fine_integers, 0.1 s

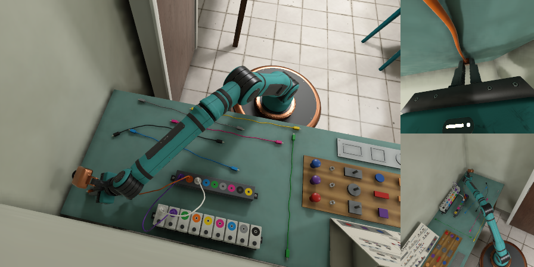R 1123 -363 17, 46 -64 -61, 81 58 0, 12. Camera 1043 87 1002, -35 -23 -91, -59 81 2
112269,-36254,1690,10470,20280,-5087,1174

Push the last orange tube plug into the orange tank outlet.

111245,-34670,4302,9321,21138,-4367,0
